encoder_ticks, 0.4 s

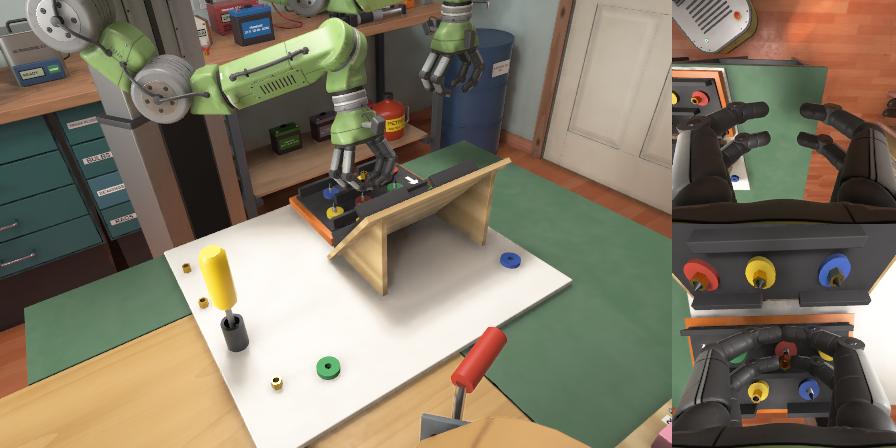R joints -31 -22 50 77 125 118 -71, 452 -58 75, 27 -16 -95, -51 -86 0, 0, tips 18 -8 130, 18 5 130, -18 13 130, -18 -12 130. L joints 6 -16 83 38 131 133 5, 507 242 157, 0 0 -100, 51 86 0, 30, tips 18 23 131, 18 -23 131, -18 -22 130, -18 23 131. Torso joints 813. Base. Camera 778 -715 529, -43 69 -59, 88 48 -7
1701,1800,2613,2925,3465,3387,1236,0,18,-8,130,18,5,130,-18,13,130,-18,-12,130,2117,1868,2988,2484,3542,3558,2101,30,18,23,131,18,-23,131,-18,-22,130,-18,23,131,813,0,0,2048

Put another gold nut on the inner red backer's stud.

1703,1802,2605,2924,3472,3375,1242,0,18,-7,130,18,2,129,-18,10,129,-18,-9,129,2117,1869,2987,2483,3542,3558,2101,30,18,23,131,18,-23,131,-18,-23,131,-18,23,131,813,0,0,2048
